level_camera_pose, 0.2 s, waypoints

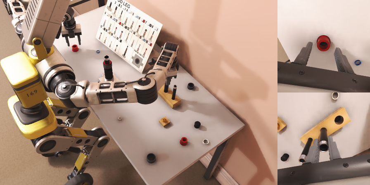R 142 1063 915, 0 100 0, -22 0 98, 20. L -387 1134 1270, -1 100 0, 98 1 20, 55. Base. Camera 1186, 0 78 62, 100 0 0
R536766479500600500478500598020 L403783568499600500598501520055 B500500500

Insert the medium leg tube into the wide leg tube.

R536762479500600500478500598000
